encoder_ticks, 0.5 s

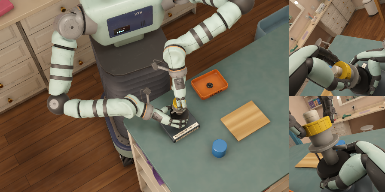R joints 48 37 -52 108 -146 34 -101, 474 61 94, -16 89 -43, 99 17 0, 63, tips 14 3 104, 19 78 105, 5 80 105. L joints 116 53 -95 119 91 -80 114, 475 56 189, 0 0 -100, -99 13 0, 39, tips 13 -14 105, 18 -66 105, 3 -66 105. Torso joints 242. Camera 1239 -251 1565, -52 12 -85, 34 94 -7
2590,2472,1458,3278,382,2433,898,63,14,3,104,19,78,105,5,80,105,3363,2657,968,3407,3083,1143,3341,39,13,-14,105,18,-66,105,3,-66,105,242

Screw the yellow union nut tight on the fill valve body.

2593,2475,1458,3277,388,2431,896,48,19,54,88,17,40,99,4,57,101,3155,2738,1156,3277,3381,1400,2190,25,13,-31,102,17,-56,104,4,-60,104,242
